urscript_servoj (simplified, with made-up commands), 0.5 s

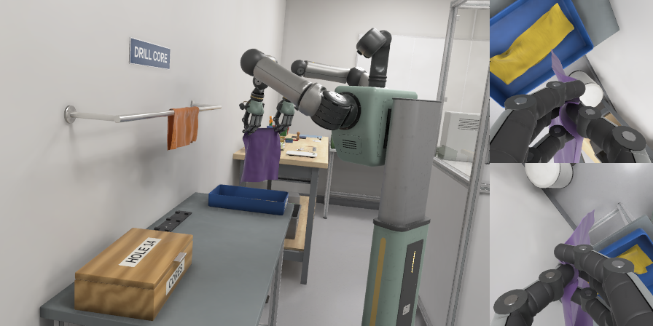R joints 116 22 -101 84 -84 11 -31, 636 -116 346, 26 1 -96, -96 -5 -26, 0, tips 0 -6 145, 23 -6 143, 0 9 150, -23 -3 144. L joints 118 20 -103 85 -83 13 -24, 628 97 343, 25 1 -97, 97 3 25, 0, tips 0 4 145, 23 3 144, 0 -11 149, -23 6 144. Torso joints 784. Base. Camera -824 1421 534, 73 -66 -17, -66 -75 7
right: servoj([2.0267, 0.3903, -1.7574, 1.4712, -1.4671, 0.1834, -0.5413])
right: rq_move(255)
right: set_thumb([0.000, -0.006, 0.145])
right: set_index([0.023, -0.006, 0.143])
right: set_middle([0.000, 0.009, 0.150])
right: set_ring([-0.023, -0.003, 0.144])
left: servoj([2.0525, 0.3417, -1.7979, 1.4803, -1.4431, 0.2186, -0.4108])
left: rq_move(255)
left: set_thumb([0.000, 0.004, 0.145])
left: set_index([0.023, 0.003, 0.144])
left: set_middle([0.000, -0.011, 0.149])
left: set_ring([-0.023, 0.006, 0.144])
set_torso([0.784])
set_base([0.000, 0.000, 0.0000])

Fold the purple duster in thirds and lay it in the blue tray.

right: set_thumb([0.000, 0.006, 0.139])
right: set_index([0.023, -0.006, 0.144])
right: set_middle([0.000, -0.007, 0.144])
right: set_ring([-0.023, -0.004, 0.144])
left: set_thumb([0.000, -0.008, 0.139])
left: set_middle([0.000, 0.003, 0.143])
left: set_ring([-0.023, 0.007, 0.143])
set_base([0.000, 0.000, -0.0002])
